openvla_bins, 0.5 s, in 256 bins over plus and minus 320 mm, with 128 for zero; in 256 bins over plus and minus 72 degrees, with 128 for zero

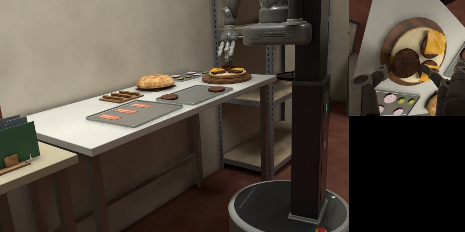R 316 -318 2126, -2 100 0, -33 0 -94, 74, tips 0 -50 176, 30 123 158, 0 47 178, -30 125 157. Base. Camera 1252, -8 -96 -28

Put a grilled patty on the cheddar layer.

128 123 128 130 128 127 127 128 127 128 128 128 128 128 129 128 128 128 128 128 128 128
